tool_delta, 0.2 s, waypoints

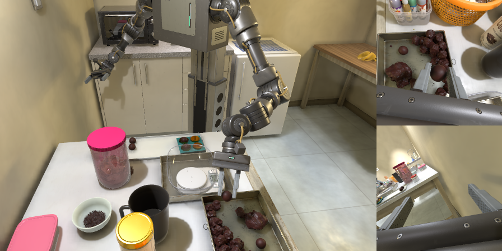R -576 614 1458, -12 7 -99, -96 23 14, 110. L 125 586 527, -14 74 -66, -98 0 21, 32. Base. Camera 711, 1 54 84, 100 -1 0

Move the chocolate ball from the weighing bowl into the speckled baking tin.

R500500500 L501469547502501497499 B500500500
